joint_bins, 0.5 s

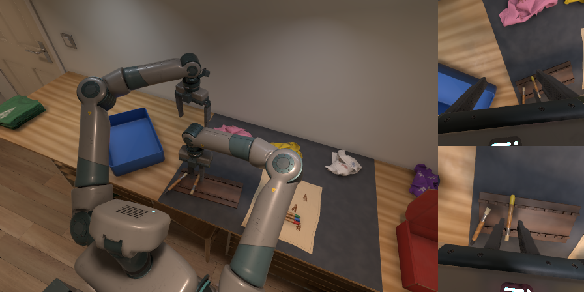R joints 117 0 -99 98 -65 79 -101, 469 125 962, 0 -1 -100, 25 -97 1, 33. L joints 132 33 -113 82 123 -97 44, 619 243 1127, 0 0 -100, 0 -100 0, 128. Torso joints 573. Base. Camera -1 -242 1820, 59 33 -74, 52 -85 3

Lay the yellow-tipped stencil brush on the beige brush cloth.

121 127 123 132 120 120 132 60 128 128 128 128 128 128 128 255 128 128 128 128
